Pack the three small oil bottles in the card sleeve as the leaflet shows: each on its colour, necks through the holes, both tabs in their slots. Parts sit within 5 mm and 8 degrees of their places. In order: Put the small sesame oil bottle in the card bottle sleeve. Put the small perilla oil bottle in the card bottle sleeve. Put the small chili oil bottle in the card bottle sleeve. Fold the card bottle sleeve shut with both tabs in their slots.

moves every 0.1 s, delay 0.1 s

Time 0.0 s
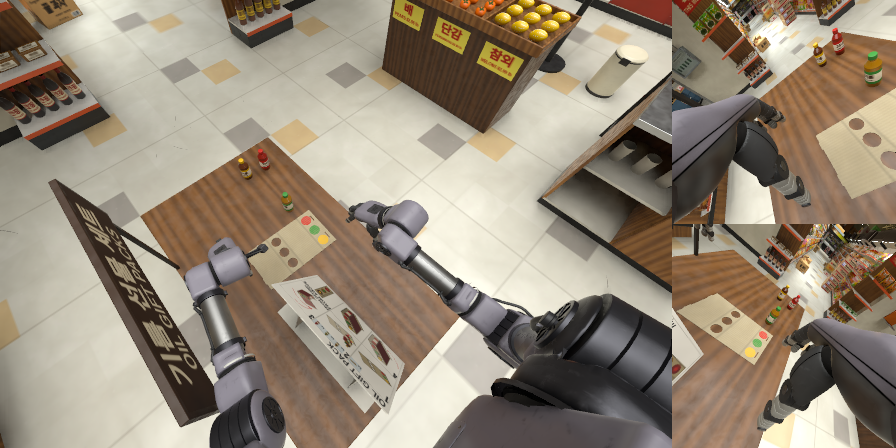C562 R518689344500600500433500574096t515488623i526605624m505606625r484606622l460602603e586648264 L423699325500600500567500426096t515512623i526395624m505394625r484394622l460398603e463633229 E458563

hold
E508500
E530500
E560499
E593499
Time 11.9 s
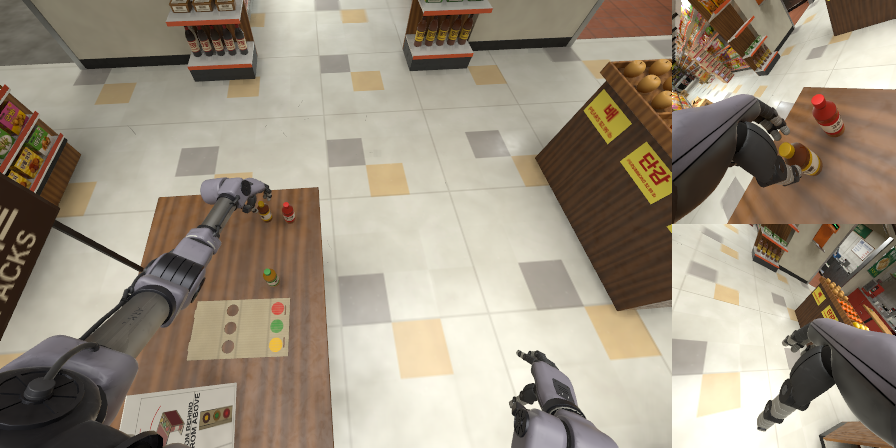C562 R611691252500600500550500587096t515488623i526605624m505606625r484606622l460602603e556649163 L434713390500600500449500414045t515483624i523424626m505424625r489460566l473463560e423634295 E530562

L500500500t500501500i500501500m500501500
Lt500496499i500505499m500504499l500499499
Lt500498500i500503500m500503500l500499500
Lt500495500i500505500m500505500
Lt500496500i500504500
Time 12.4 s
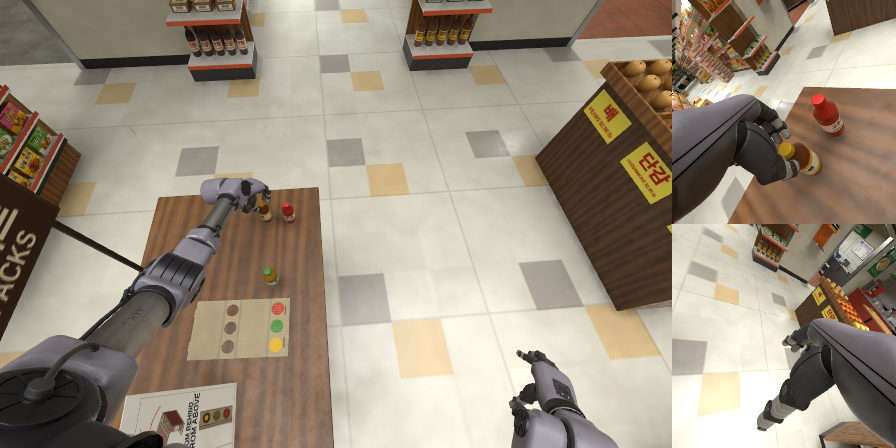C562 R611691252500600500550500587096t515488623i526605624m505606625r484606622l460602603e556649163 L434713390500600500449500414033t515478624i523430625m505429625r489460566l473462559e423634295 E530562

Lt500496500i499505500m500505500
Lt500496500i500505500m500505500
Lt500496500i500505500m500505500
Lt500496500i499505500m500505500
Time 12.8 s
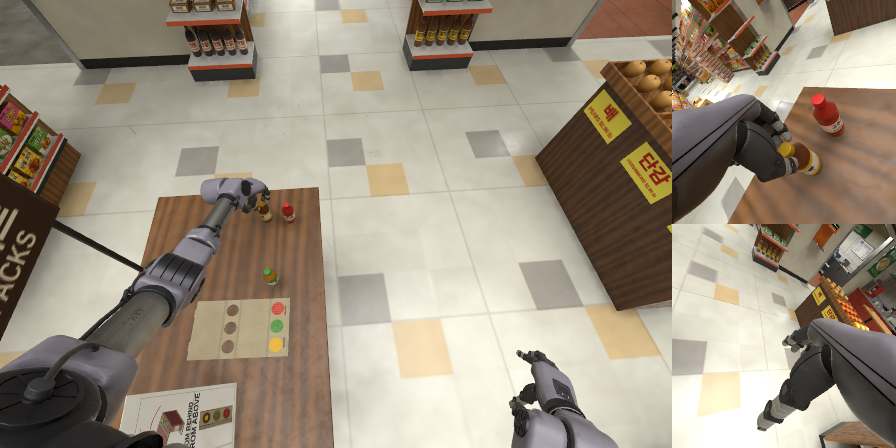C562 R611691252500600500550500587096t515488623i526605624m505606625r484606622l460602603e556649163 L434713390500600500449500414023t515473624i522436625m505435625r489460566l473462560e423634295 E530562

Lt500496500i500505500m500505500
Lt500496500i500505500m500505500
Lt500501500i500501500m500505500
Lt500496499i500503499m500501499
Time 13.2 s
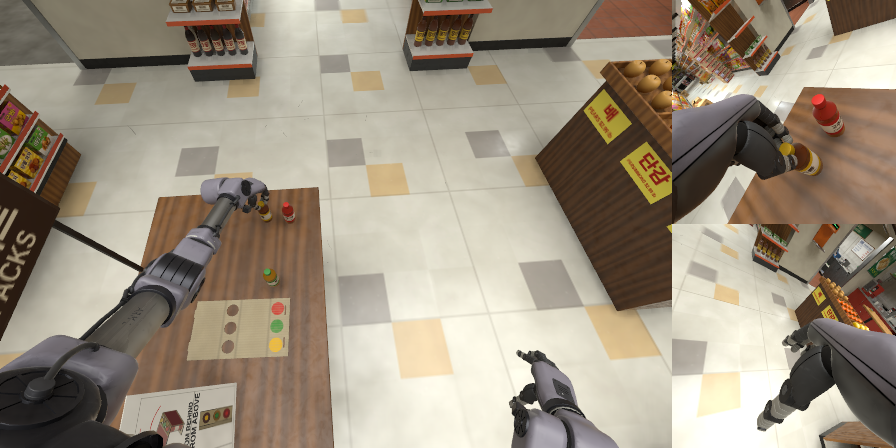C562 R611691252500600500550500587096t515488623i526605624m505606625r484606622l460602603e556649163 L434713390500600500449500414016t515471625i522440626m505440626r489460566l473462560e423634295 E530562

Lt501489497i500505498m500503498r500500498l500500498
Lt501484495i499506497m500504497r500500497
Lt501488497i500505498m500504498l500500497
L500496500i499507498m500505498r500500497
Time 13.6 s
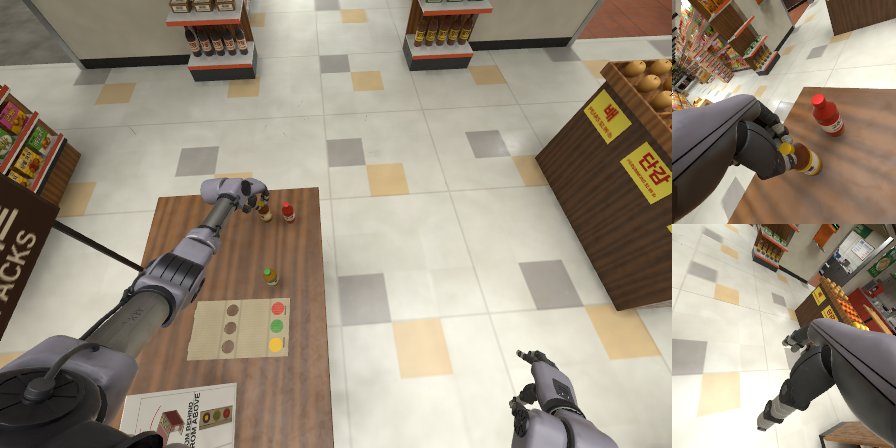C562 R611691252500600500550500587096t515488623i526605624m505606625r484606622l460602603e556649163 L434713389500600500449500414014t515469624i522440625m505440625r489460564l473462558e423634295 E530562

L500488500m500506498r500500497l500500498
L499482495500503500500t501489497l500500498
L498479484500507500500t501488497r500500497l500500498
L497484470500511500500t501486496i499508497m500506497l500500498
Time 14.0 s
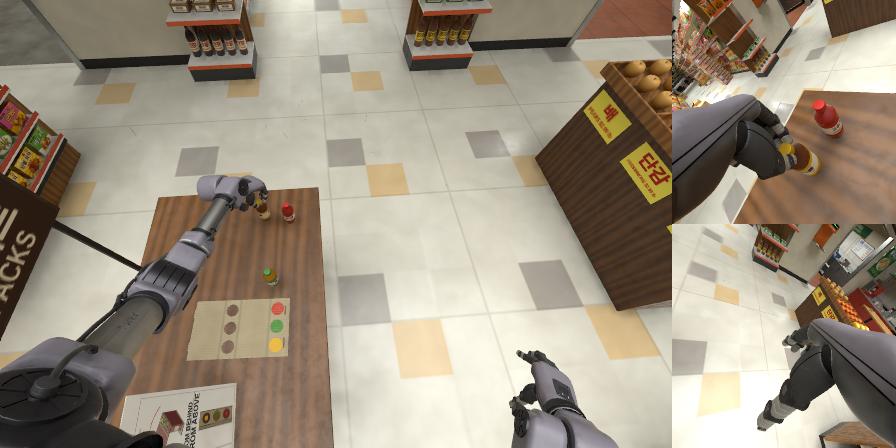C562 R611691252500600500550500587096t515488623i526605624m505606625r484606622l460602603e556649163 L434707388500600500447500415014t515469624i522441625m505441625r489460560l473462555e419635292 E530562

L495492458500515500500t502485495m500507497r500499497l500499498
L495498451500517500500t502484495l500499498
L495500448499517499500r500499498l500499498
L495500449499517499500i499509497r500499499l500499498
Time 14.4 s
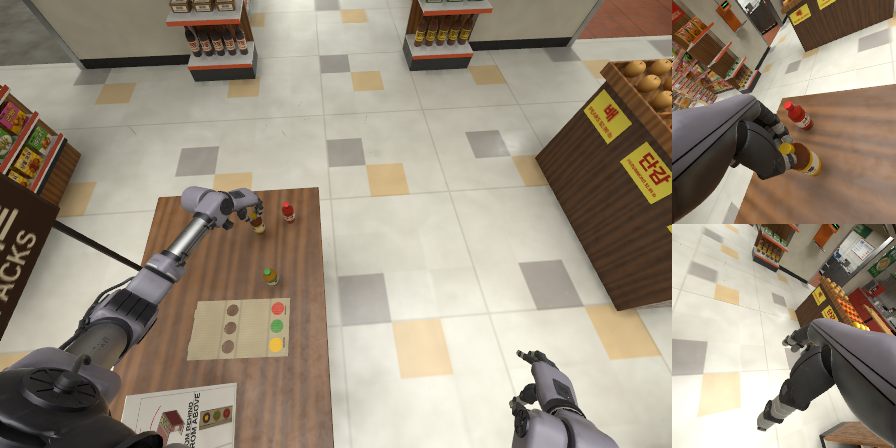C562 R611691252500600500550500587096t515488623i526605624m505606625r484606622l460602603e556649163 L432704369499600501429500429013t515469624i522441625m505441625r488459557l473461553e401637277 E530562

L495500450499517499500
L495500448499518499500
L494500447499518499500
L494500448499517499500
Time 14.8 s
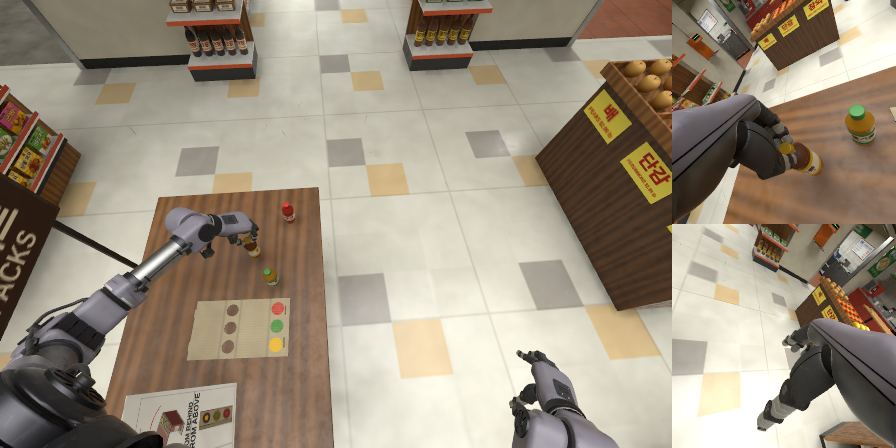C562 R611691252500600500550500587096t515488623i526605624m505606625r484606622l460602603e556649163 L430704346499600501413500450013t515469624i522441625m505441625r488458556l472460551e384631265 E530562

L495500449499517499500
L498500449499517500500
L502500449499518500500
L509500450499518499500
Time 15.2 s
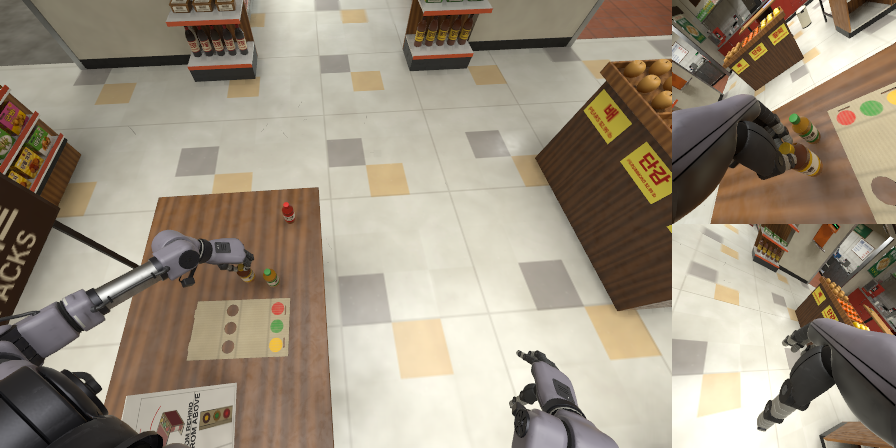C562 R611691252500600500550500587096t515488623i526605624m505606625r484606622l460602603e556649163 L429704324499600501403499474013t515469624i522441625m505441625r488458556l472460551e370619258 E530562

L516500452499517499500
L522500453500517500500
L526500454500518500500
L526500456499517500500
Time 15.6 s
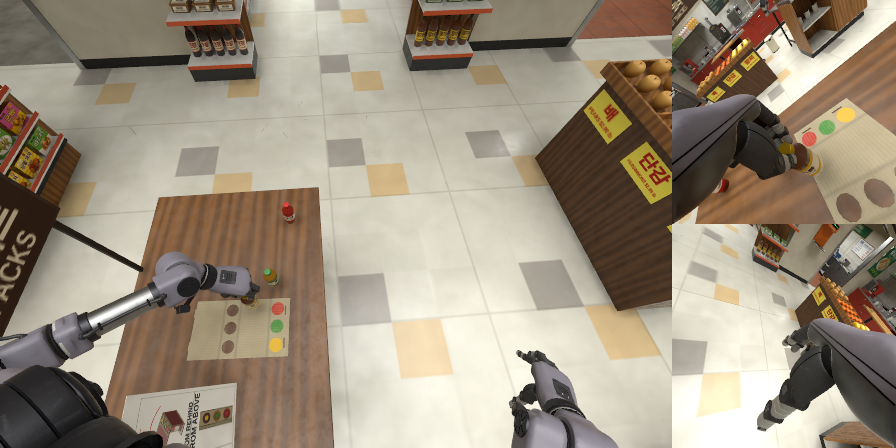C562 R611691252500600500550500587096t515488623i526605624m505606625r484606622l460602603e556649163 L436704303499600501400499500013t515469624i522441625m505441625r488458556l472460551e368618249 E530562

L526500457499517500500
L525500460499516500500
L523500464499514500500
L519502470499511500500
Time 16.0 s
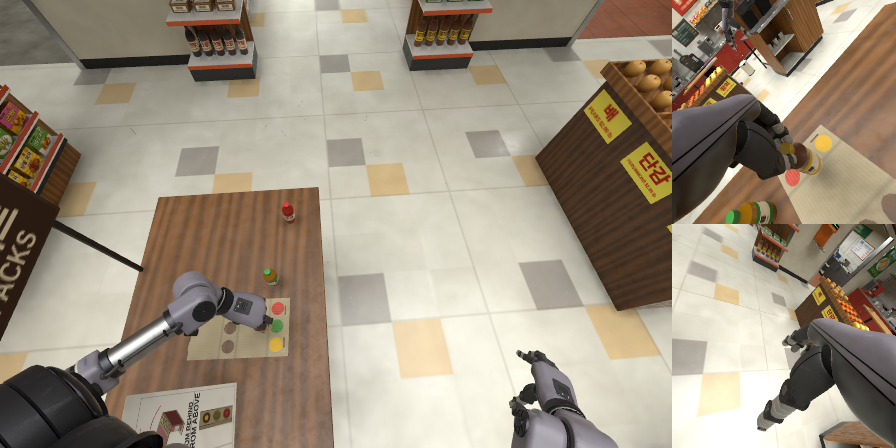C562 R611691252500600500550500587096t515488623i526605624m505606625r484606622l460602603e556649163 L448704284500600500403500525013t515469624i522441625m505441625r488458556l472460551e377629234 E530562

L514506476500508500500
L510510484500505500500
L506512491
L502508498
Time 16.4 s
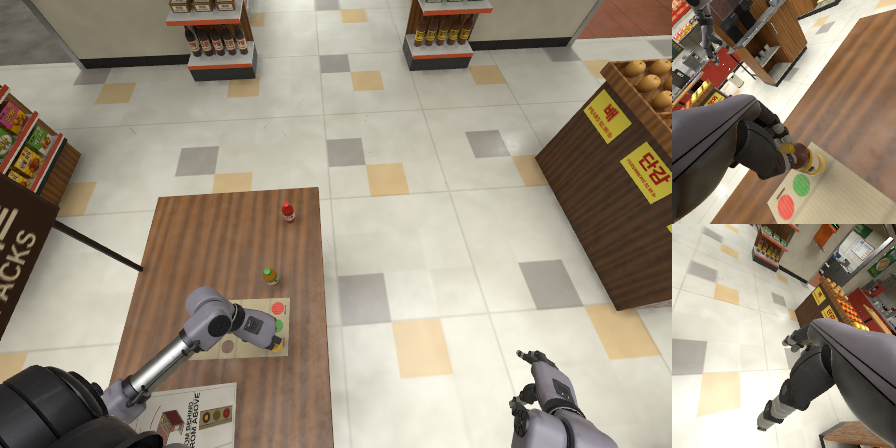C562 R611691252500600500550500587096t515488623i526605624m505606625r484606622l460602603e556649163 L453708275500600500406500535013t515469624i522441625m505441625r488458556l472460551e390637221 E530562

L500504499
hold
hold
hold
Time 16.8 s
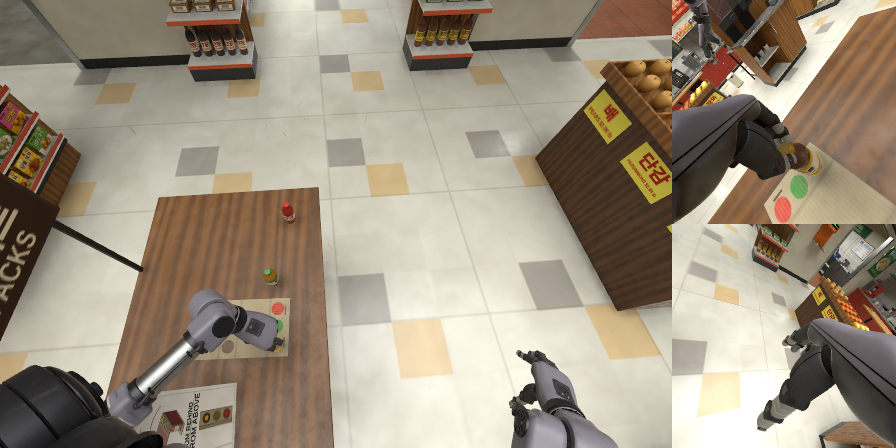C562 R611691252500600500550500587096t515488623i526605624m505606625r484606622l460602603e556649163 L453709274500600500406500535013t515469624i522441625m505441625r488458556l472460551e392638220 E530562

L501503500
L503507499
L502507499
L500505500
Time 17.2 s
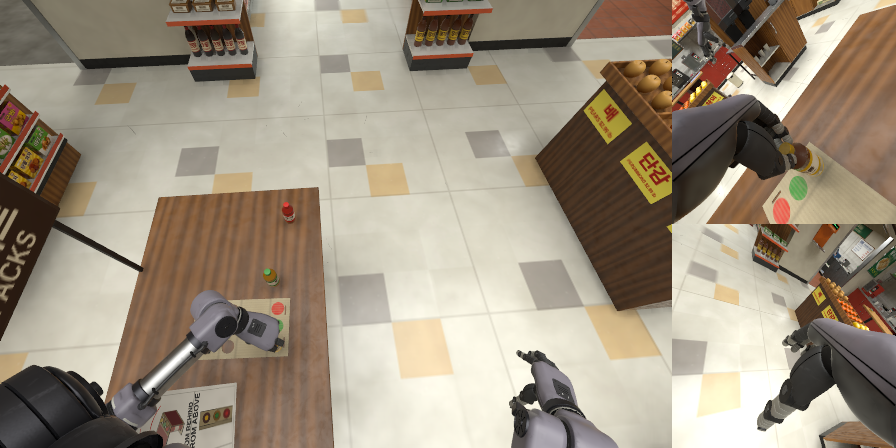C562 R611691252500600500550500587096t515488623i526605624m505606625r484606622l460602603e556649163 L454712274500600500406500535013t515469624i522441625m505441625r488458556l472460551e394639219 E530562

hold
hold
hold
L500501500t501492498i500504499m500504498
Lt500499500i500501500m500501500
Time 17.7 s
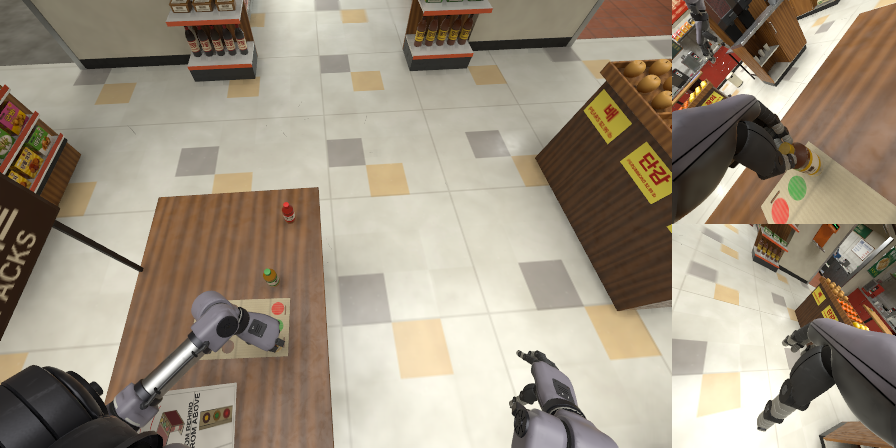C562 R611691252500600500550500587096t515488623i526605624m505606625r484606622l460602603e556649163 L454712274500600500406500535013t515469624i522441625m505441625r488458556l472460551e395640219 E530562

Lt500501500i500499500m500499500
hold
Lt500500499i500499500m500498500
Lt500501500i500498500
Lt500505500i501494500m500494500
Lt500509500i501489500m500490500r500501504l500501504
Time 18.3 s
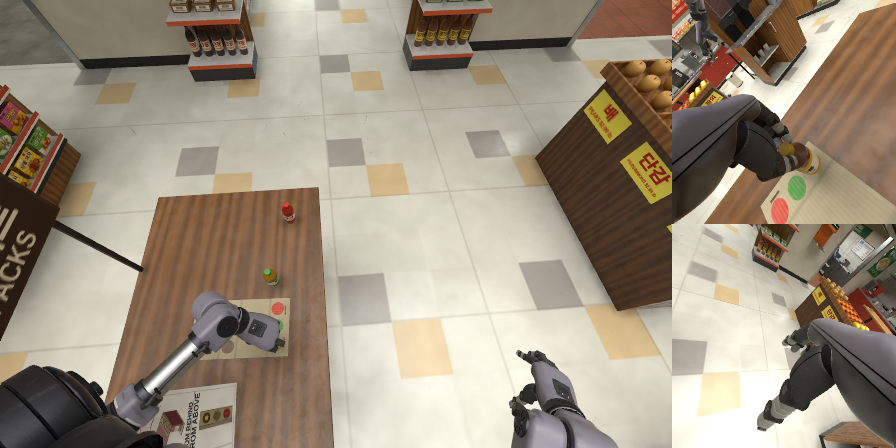C562 R611691252500600500550500587096t515488623i526605624m505606625r484606622l460602603e556649163 L454712274500600500406499535018t515472624i522438626m505438625r488458556l472460551e395640219 E530562

Lm500490500r500501505l501502505
Lt500504500m500494500r500501505l501502506
Lt500500501r500501505l500501504
Lt500499500r500501505l500500503
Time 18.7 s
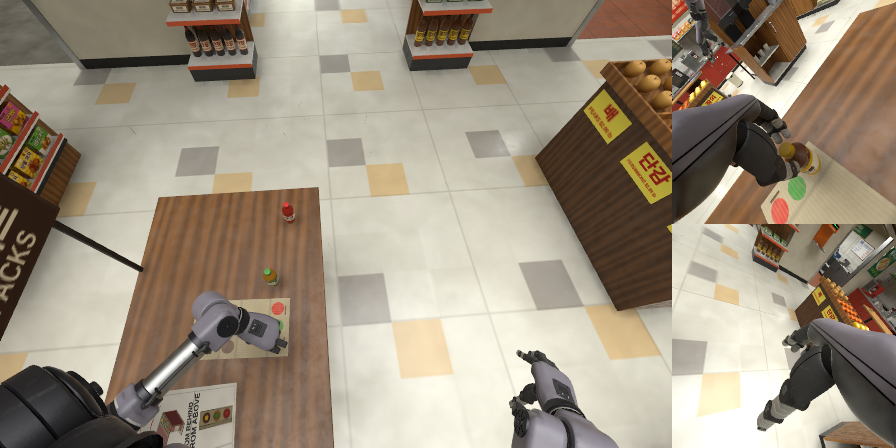C562 R611691252500600500550500587096t515488623i526605624m505606625r484606622l460602603e556649163 L454712274500600500406500535036t515480624i523428626m505428625r489459562l473462557e395640219 E530562

L500494500t500499500l500500502
L500484500
L499477509500498500500
L496477522500495500500
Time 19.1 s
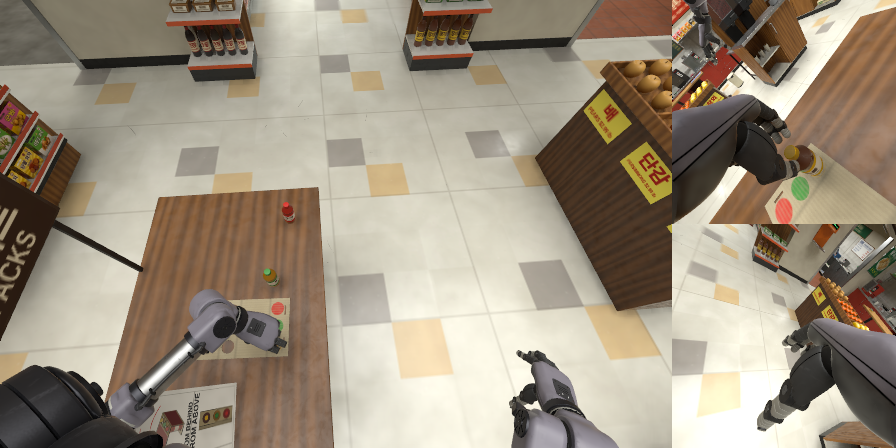C562 R611691252500600500550500587096t515488623i526605624m505606625r484606622l460602603e556649163 L454708275500600500406500535036t515479624i523428626m505428625r489460566l473462559e393639219 E530562

L495483536500493500500
L494492546500491500500
L494499550500490499500
L493500551500490499500
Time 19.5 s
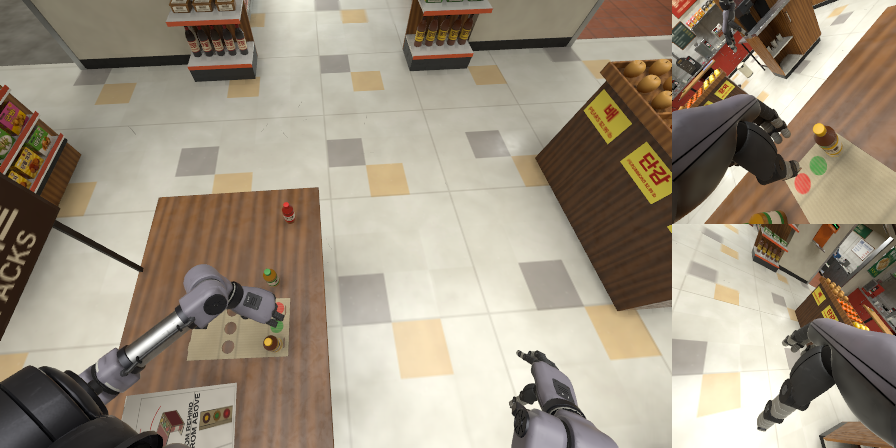C562 R611691252500600500550500587096t515488623i526605624m505606625r484606622l460602603e556649163 L452702291499600500403499523036t515479624i523428626m505428625r489460566l473462559e384635234 E530562

L492500553500490500500
L493500550500490500500
L494503547501491500500
L494507542501492500500
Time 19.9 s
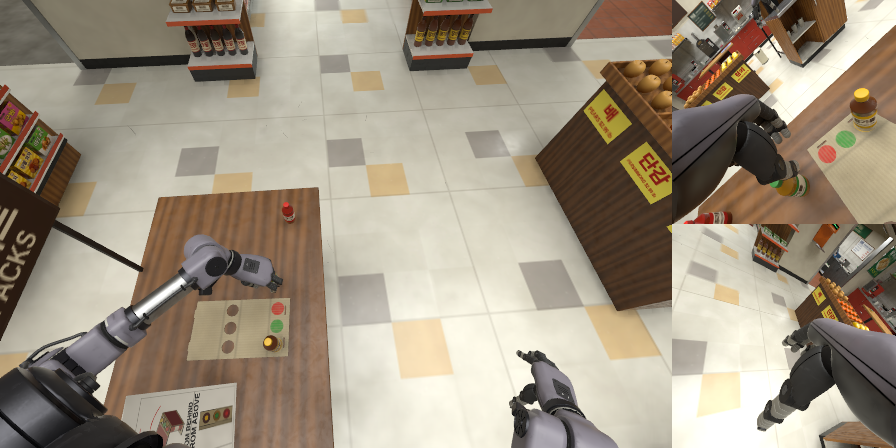C562 R611691252500600500550500587096t515488623i526605624m505606625r484606622l460602603e556649163 L448702314500600499400500508036t515479624i523428626m505428625r489460566l473462559e383634251 E530562

L496513530500494500500
L498521517
L499522506501499500500
L500519501
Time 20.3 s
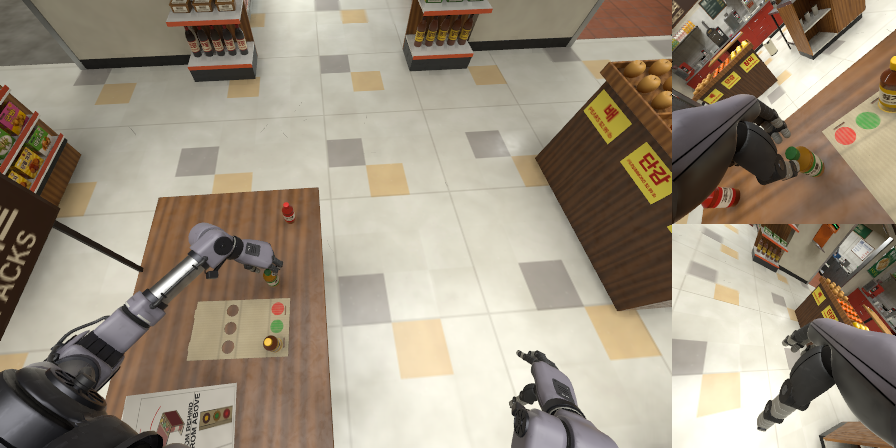C562 R611691252500600500550500587096t515488623i526605624m505606625r484606622l460602603e556649163 L447709325500600499400500501036t515479624i523428626m505428625r489460566l473462559e390638258 E530562

L500512500
L500505500
hold
hold
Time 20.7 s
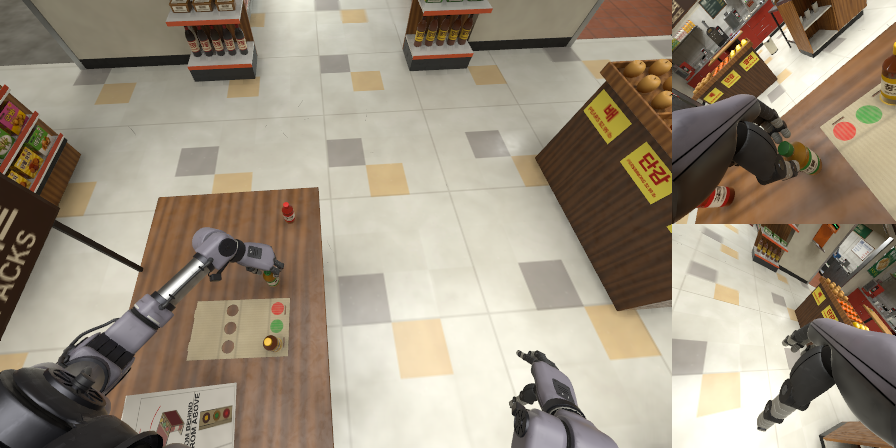C562 R611691252500600500550500587096t515488623i526605624m505606625r484606622l460602603e556649163 L447714326500600500400500501036t515479624i523428626m505428625r489460566l473462559e394641258 E530562

hold
Lt500497500i500504500m500503500
Lt500495500i499506500m500505500
Li499506500m500505500
Lt500496500i499506500m500505500
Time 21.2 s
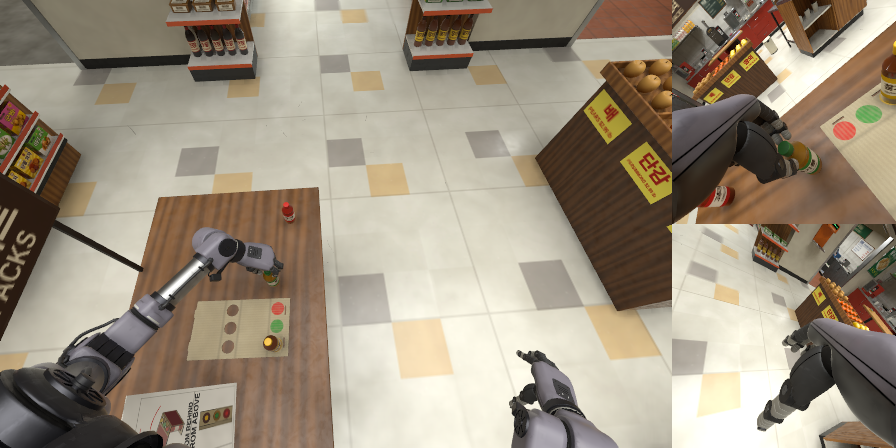C562 R611691252500600500550500587096t515488623i526605624m505606625r484606622l460602603e556649163 L447713326500600500400500501028t515475624i522432626m505432625r489460566l473462559e394641258 E530562

Lt500496500i499506500m500505500
Lt500496500i499506500m500505500
Lt500496500i499507500m500505500
Lt500496500i499507499m500505500
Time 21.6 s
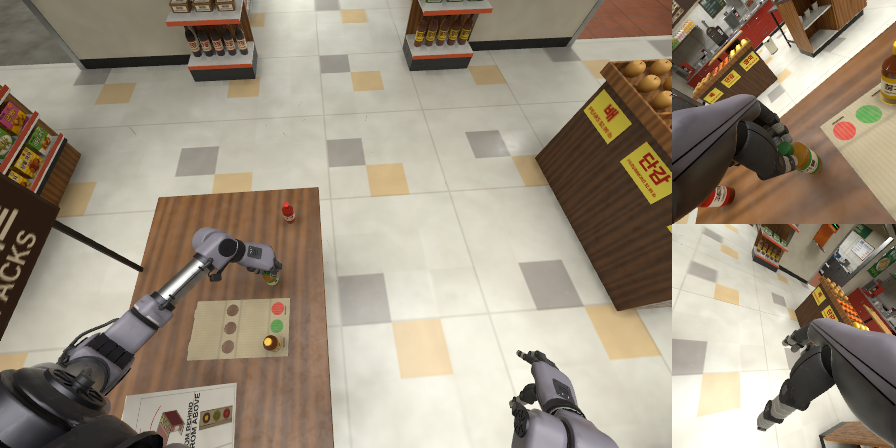C562 R611691252500600500550500587096t515488623i526605624m505606625r484606622l460602603e556649163 L447713326500600500400500501018t515471624i522439626m505437625r489460566l473462559e394641258 E530562

Lt500501500i500501499m500505500
L500500500t500499500i500502499m500501500
Lt500492498i500506499m500502499r500500499
Lt501486496i499508498m500503498r500500497l500500497
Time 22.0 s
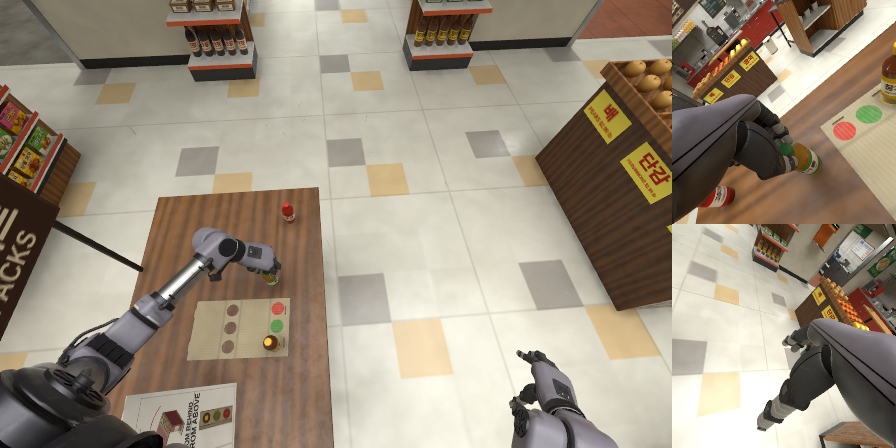C562 R611691252500600500550500587096t515488623i526605624m505606625r484606622l460602603e556649163 L447713326500600500400500501016t515472625i522441626m505441626r489460566l473462559e394641258 E530562

L500496500t501486496m500504497
L500489500i499508497m500505497r500500497
L499483495i499509497r500500497l500500498
L497479487m500506498l500500498
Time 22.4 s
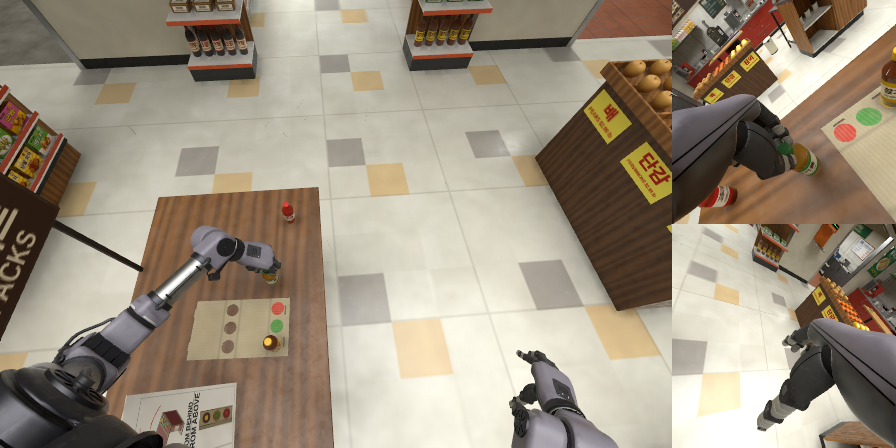C562 R611691252500600500550500587096t515488623i526605624m505606625r484606622l460602603e556649163 L447710325500600500400500501014t515470624i521442626m505440625r489460562l473462556e392640258 E530562

L494482476t502486496r500500497l500500498
L491491464t502484496i499510497m500507498r500499497l500499498
L490498455t503483495m500508497l500499498
L489500453r500499498l500499498
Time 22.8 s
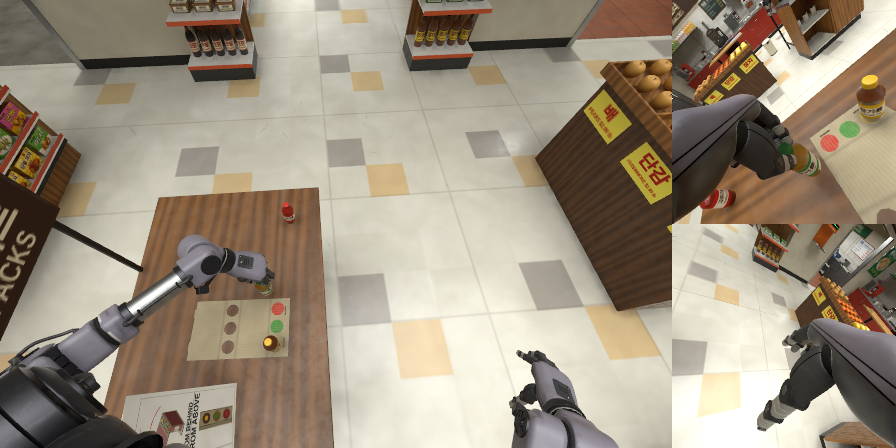C562 R611691252500600500550500587096t515488623i526605624m505606625r484606622l460602603e556649163 L444704313500600500400500501013t515470624i521442626m505441625r488459559l473462554e381632252 E530562

L490500455i499511496r500499498l500499498
L492501455t502483495
L502503462
L516507476r500499499l500499499
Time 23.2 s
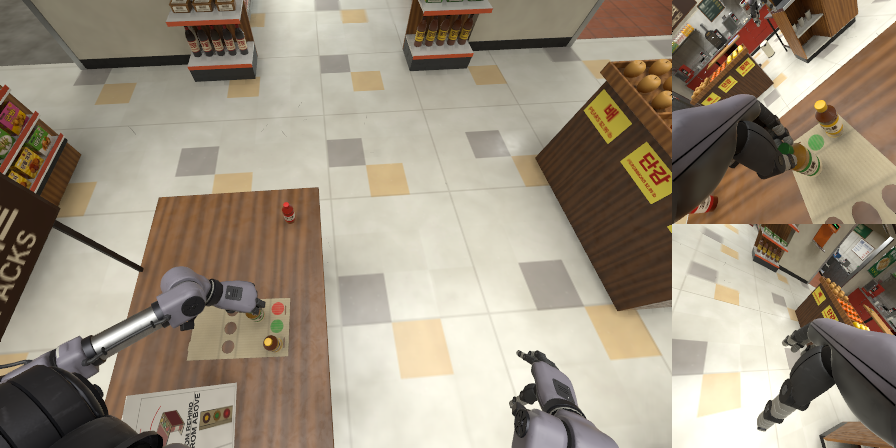C562 R611691252500600500550500587096t515488623i526605624m505606625r484606622l460602603e556649163 L440705292500600500400500501013t515470624i521442626m505441625r488458557l472461552e371622240 E530562

L524508489
R501500500 L525508497
L520506501
L515504501
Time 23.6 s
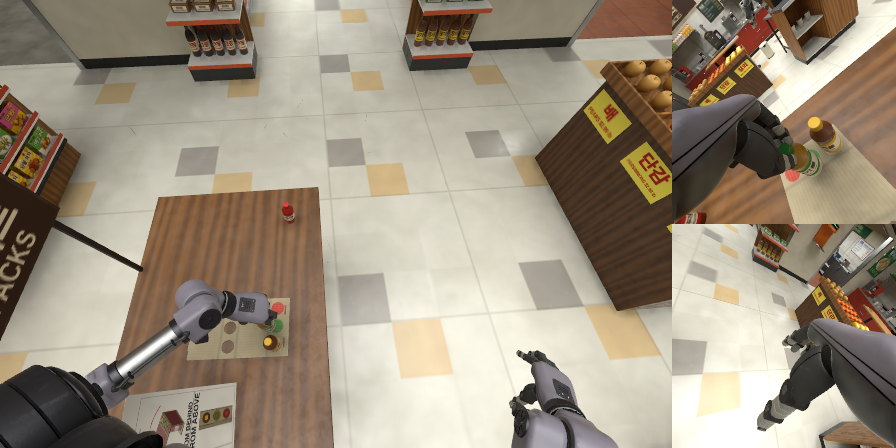C562 R611691252500600500550500587096t515488623i526605624m505606625r484606622l460602603e556649163 L450708288500600500400500501013t515470624i521442626m505441625r488457556l472460551e382632228 E530562

L509503500
L504501500
hold
hold
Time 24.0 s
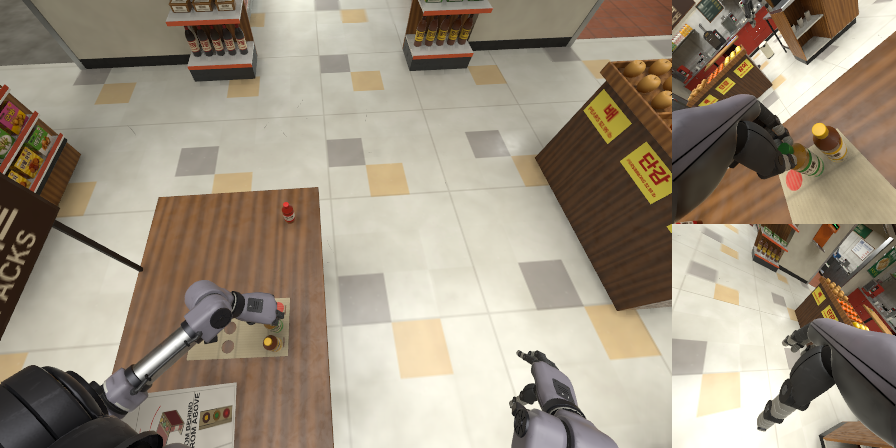C562 R611691252500600500550500587096t515488623i526605624m505606625r484606622l460602603e556649163 L453710288500600500400500501013t515470624i521442626m505441625r488457556l472460551e389638226 E530562

hold
L501504499
L501508499
L501507499
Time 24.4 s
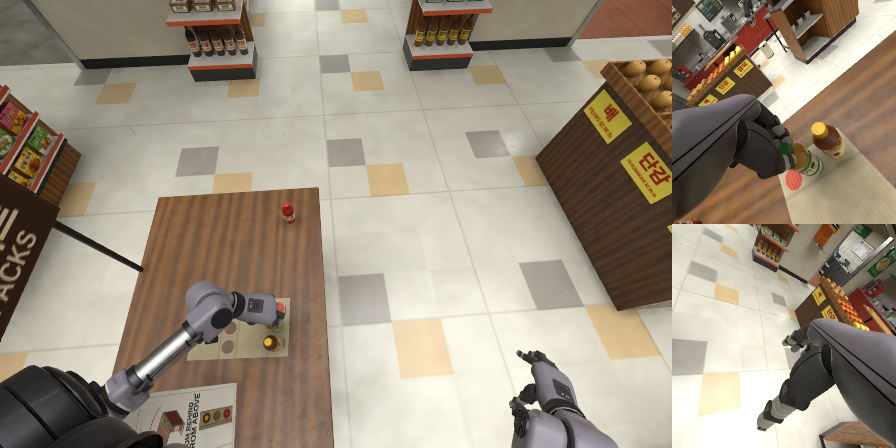C562 R611691252500600500550500587096t515488623i526605624m505606625r484606622l460602603e556649163 L453711288500600500400500501013t515470624i521442626m505441625r488457556l472460551e389638225 E530562

L501504500
L500502500
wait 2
L500500500
Lt502487496i499508497m500505497
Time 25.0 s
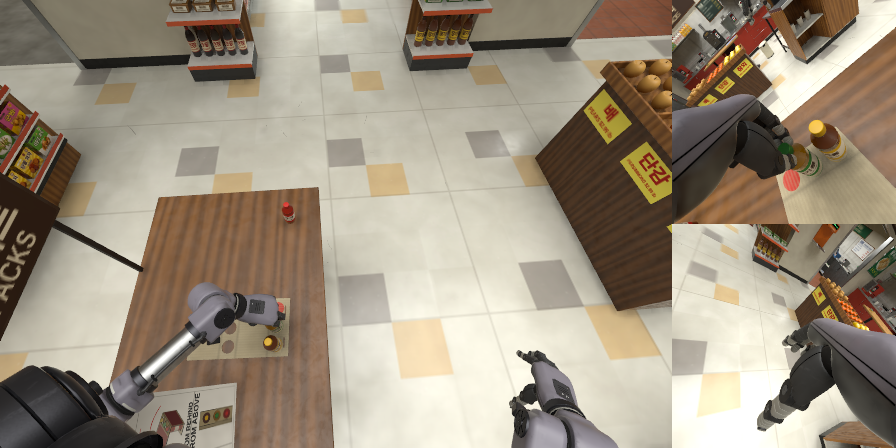C562 R611691252500600500550500587096t515488623i526605624m505606625r484606622l460602603e556649163 L454713288500600500400500501013t515470624i521442626m505441625r488457556l472460551e391639225 E530562

Lt500496499i500503499m500502499
Lt500501500i500499500m500499500
hold
Li500499500m500499500
Lt500501500i500499500m500499500
Lt500503500i500497500m500497500
Lt500506499i501492499m500492499r500501503l500501502
Lt500508500i501489499m500490500r500502506l500501504
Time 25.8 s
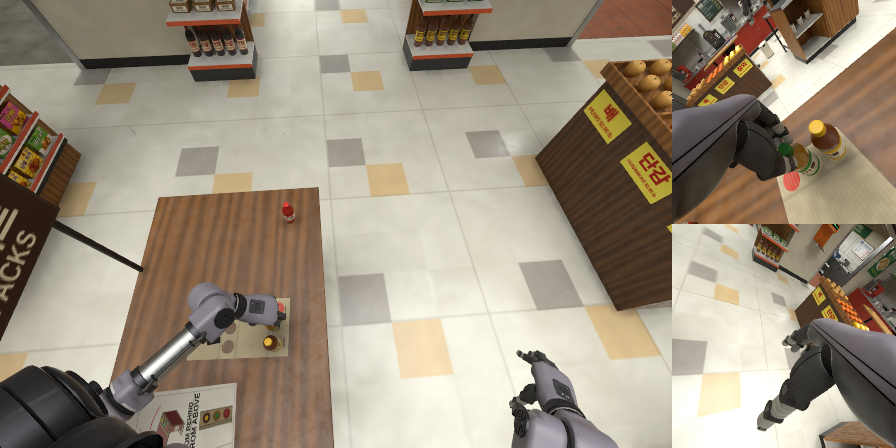C562 R611691252500600500550500587096t515488623i526605624m505606625r484606622l460602603e556649163 L454713288500600500400500501020t515473625i522439626m505438626r488457556l472460551e391639225 E530562

Li501490499m500491500r500503507l500501505
Lt500503500r500501506l500501505
Lt500499500i500498500r500500504l500501504
L500499500r500500503l500501503
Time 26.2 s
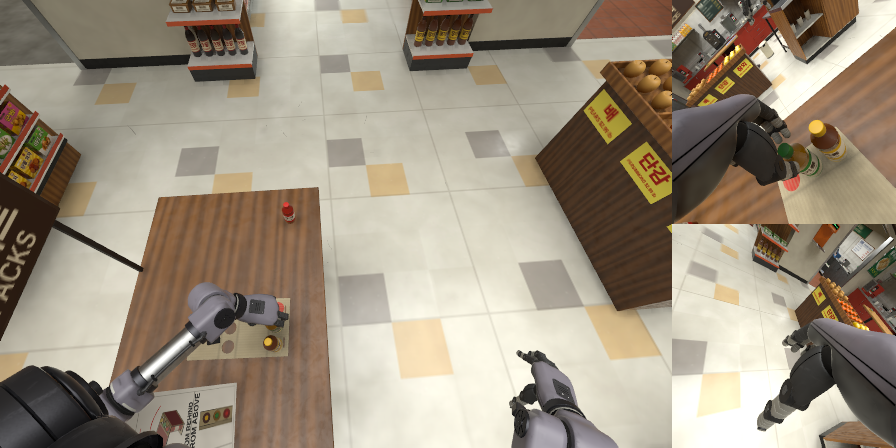C562 R611691252500600500550500587096t515488623i526605624m505606625r484606622l460602603e556649163 L454713288500600500400500501037t515480624i523428625m505428625r489460564l473462557e391639225 E530562

L500489501l500501502
L500479503500499500500m500501500
L500476515500494500500
L501479530500490500500
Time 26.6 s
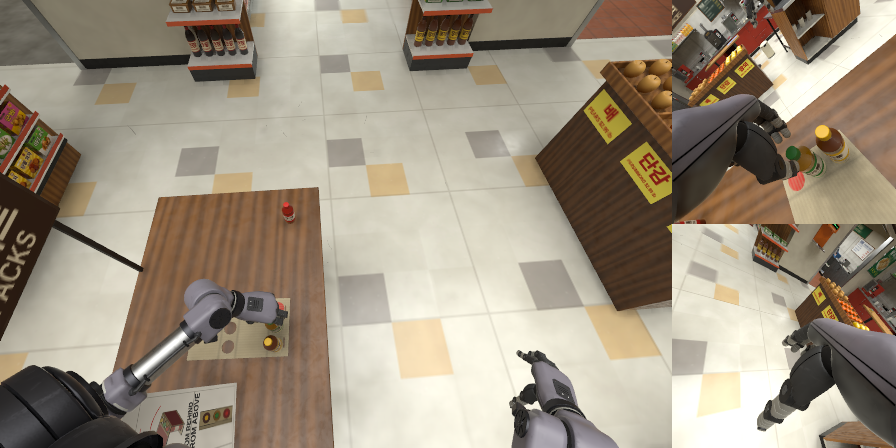C562 R611691252500600500550500587096t515488623i526605624m505606625r484606622l460602603e556649163 L454707289500600500400500499035t515478624i523428625m505428625r489460566l473463559e388637226 E530562

L502487543500486500500
L502495551500484500500
L502499553500484500500
L501500554500485500500
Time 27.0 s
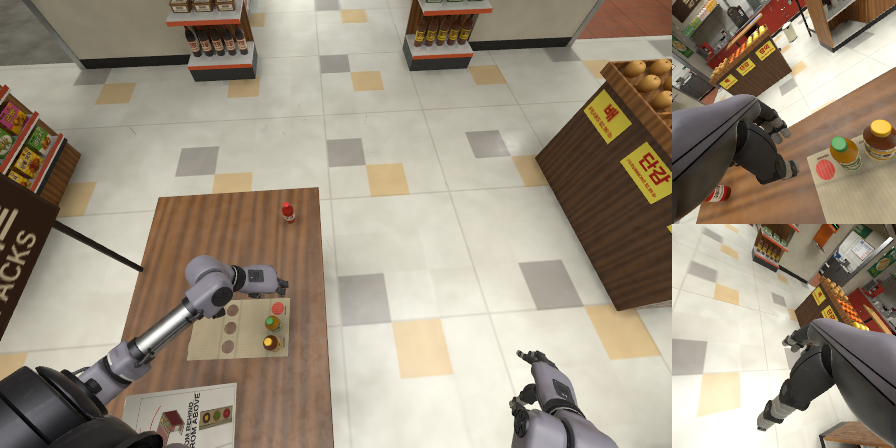C562 R611691252500600500550500587096t515488623i526605624m505606625r484606622l460602603e556649163 L454702309500600500403500478035t515478624i523428625m505428625r489460566l473463559e387638237 E530562

L501501552501485501500
L502500553501484501500
L502500553501484500500
L502500554501484500500
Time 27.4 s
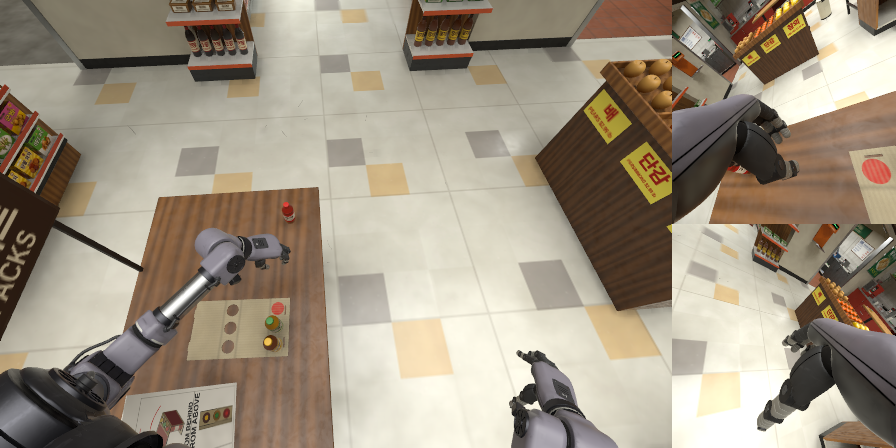C562 R611691252500600500550500587096t515488623i526605624m505606625r484606622l460602603e556649163 L455702332500600499410500456035t515478624i523428625m505428625r489460566l473463559e395643250 E530562

L502500553501484501500
L503500553501484501500
L502501552501484500500
L502501552501484500500
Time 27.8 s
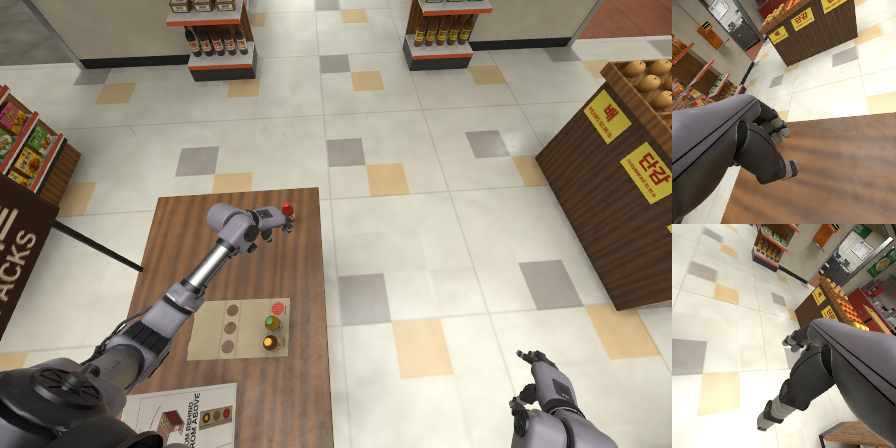C562 R611691252500600500550500587096t515488623i526605624m505606625r484606622l460602603e556649163 L456702355500600499424500435035t515478624i523428625m505428625r489460566l473463559e407646264 E530562

L502500553501484501500
L502501553501485501500
L502505547501486501500
L502509539500487501500
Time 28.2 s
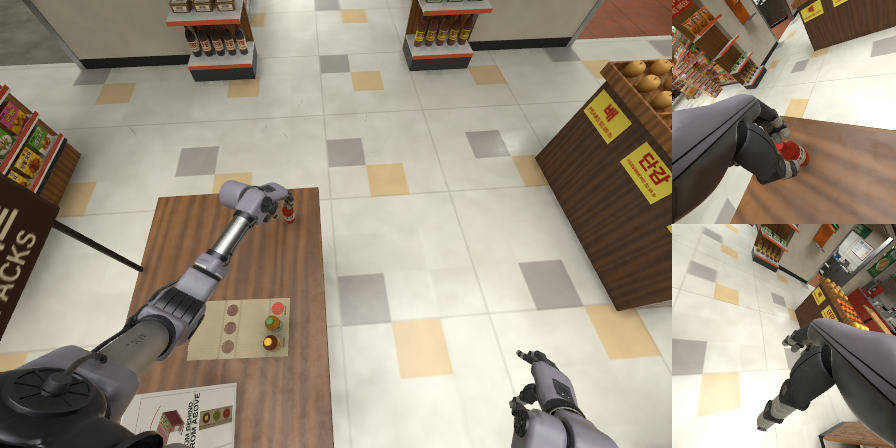C562 R611691252500600500550500587096t515488623i526605624m505606625r484606622l460602603e556649163 L456702379501600500441500419035t515478624i523428625m505428625r489460566l473463559e422644280 E530562

L502517525500492501500
L501524513501497501500
L500523504
L501517500
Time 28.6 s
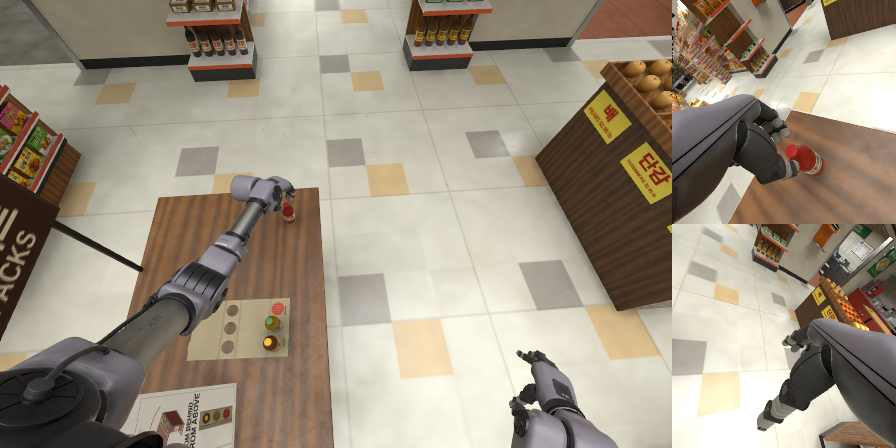C562 R611691252500600500550500587096t515488623i526605624m505606625r484606622l460602603e556649163 L456710388500600499449499414035t515478624i523428625m505428625r489460566l473463559e433638291 E530562

L501510499
hold
hold
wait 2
Lt500496500i500503500m500504500
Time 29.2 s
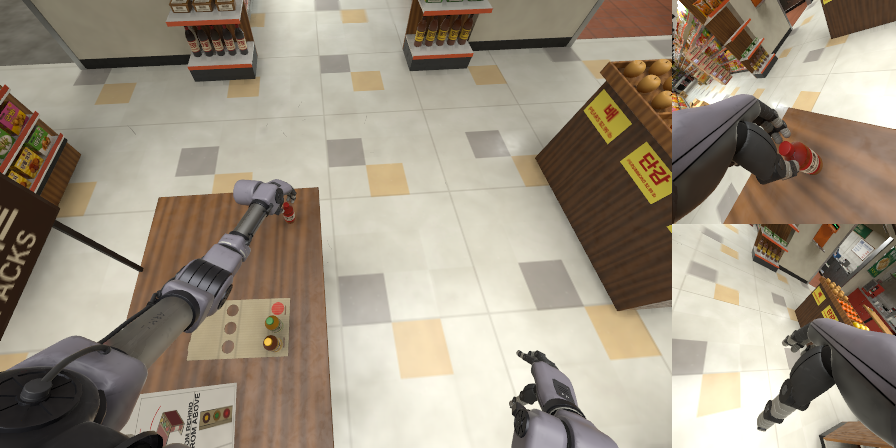C562 R611691252500600500550500587096t515488623i526605624m505606625r484606622l460602603e556649163 L457713388500600500449500414035t515478624i523428625m505428625r489460566l473463559e436637293 E530562

Lt500495500i500504500m500505500
Lt500495500i500504500m500505500
Lt500495500i500505500m500505500
Lt500496500i500504500m500505500
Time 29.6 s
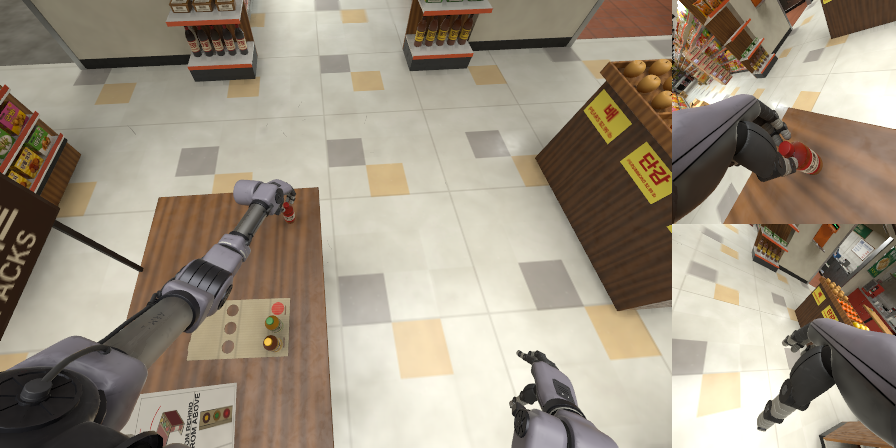C562 R611691252500600500550500587096t515488623i526605624m505606625r484606622l460602603e556649163 L457713388500600500449500414026t515473624i522432625m505433625r489460566l473463559e436638293 E530562

Lt500496500i500505500m500505500
Lt500496500i500505500m500505500
Lt500496500i500505500m500505500
Lt500500499i500505500m500501500
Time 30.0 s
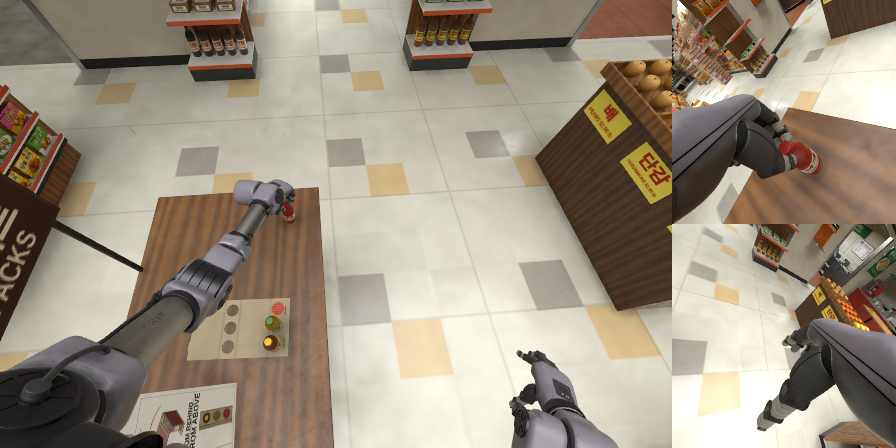C562 R611691252500600500550500587096t515488623i526605624m505606625r484606622l460602603e556649163 L457713388500600500449500414016t515470625i522438625m505439626r489460566l473463559e436638293 E530562

Lt500496499i500501500m500502499
Lt501489497i500503499m500504498r500500498l500500499
Lt502483496i500505498m500507497r500500497l500500497
L500496500t502483495i499507497m500508496
L500489500i499509497m500509496r500500497
L499482495500502500500r500500497l500500498
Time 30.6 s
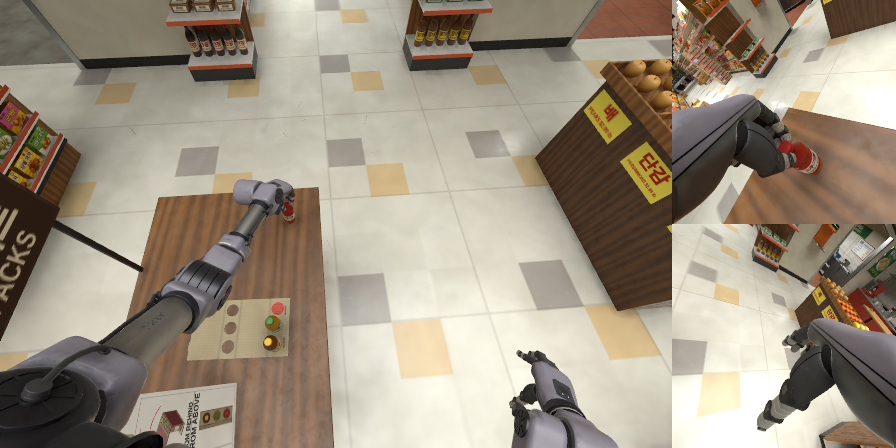C562 R611691252500600500550500587096t515488623i526605624m505606625r484606622l460602603e556649163 L457712388500600500449500414013t515467624i522438625m505440625r489460563l473463556e435638292 E530562

L499478486500506500500l500500498
L498483472500511500500t501484495r500500497l500500498
L498491460500515500500l500499498
L497498453499517499500r500499497l500499498
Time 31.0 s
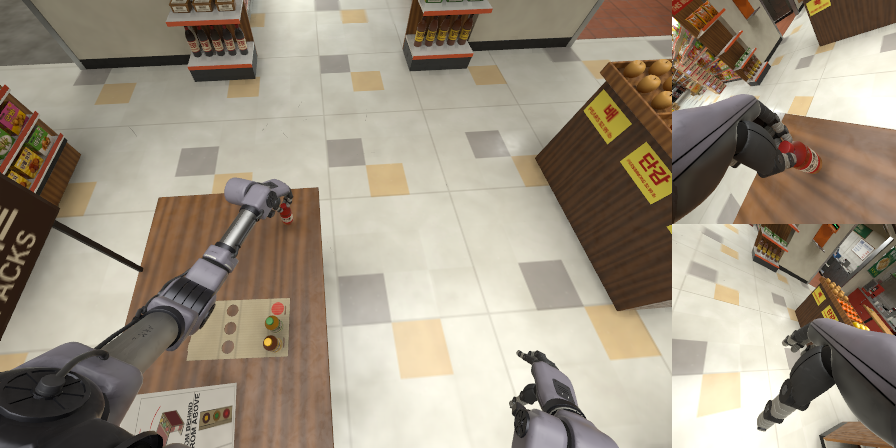C562 R611691252500600500550500587096t515488623i526605624m505606625r484606622l460602603e556649163 L456704379499600501439500421013t515468624i522439625m505440625r489460559l473463554e427642285 E530562

L497500451499517499500
L496499451499517499500
L496500450499517499500r500499499l500499499
L497500451499517500500
